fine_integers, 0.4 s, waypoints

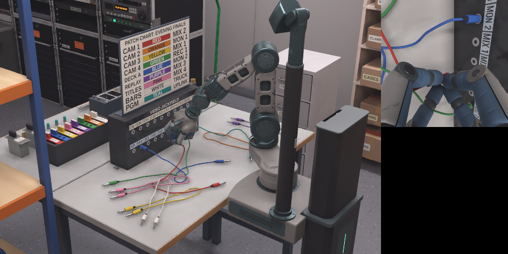R 543 27 962, 55 1 -84, 59 -71 38, 6, tips 0 -16 154, 9 0 152, 0 9 152, -14 0 155. Base. Camera -863 1605 2016, 58 -69 -43, -77 -64 0
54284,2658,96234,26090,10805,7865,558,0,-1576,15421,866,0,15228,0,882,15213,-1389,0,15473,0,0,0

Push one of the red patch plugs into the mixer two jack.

57536,2747,94237,26278,9999,7693,0,0,134,14413,-1303,0,13644,0,-1280,13715,1363,0,13544,0,1,2
